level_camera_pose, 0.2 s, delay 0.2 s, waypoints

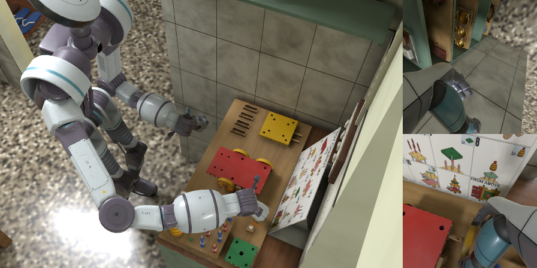R 138 1677 734, -33 77 55, 74 57 -36, 49, tips 21 11 153, 21 104 155, 9 56 79. L -95 1874 1320, -16 34 93, -70 -70 14, 56, tips 22 -19 153, 30 -96 155, 6 -96 154. Base. Camera 2585, -3 84 54, 100 3 0
R535919433467577555574557464049t500500500i500500500m500500500 L476969580484534593430430514056t500500500i500500500m500500500 B500500500

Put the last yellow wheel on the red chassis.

R535920434468577555574557463033t501518499i502484499m500499501 L476968580484534593430430514057
